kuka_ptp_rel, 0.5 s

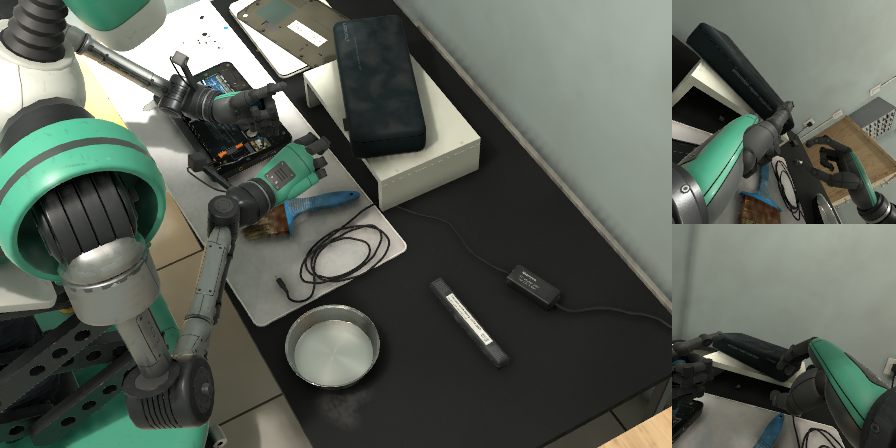R joints 29 23 -55 105 111 36 -69, 534 52 146, 57 48 -67, 79 -7 61, 32, tips 15 23 125, 24 70 125, 6 70 125, -10 40 66, -21 39 59. L joints 40 51 -58 78 18 50 112, 514 148 131, 1 -100 4, -100 -1 -1, 0, tips 67 -95 80, 23 -42 60, 5 -41 60, -12 -35 48, -29 -44 57. Torso joints 6. Camera 126 -988 1412, 24 56 -79, 88 -47 -6

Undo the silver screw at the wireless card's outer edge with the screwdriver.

R: GRIP(31.6)
L: PTP_REL {A1 13.47, A2 -2.92, A3 -10.53, A4 -13.23, A5 -16.25, A6 17.70, A7 14.75}
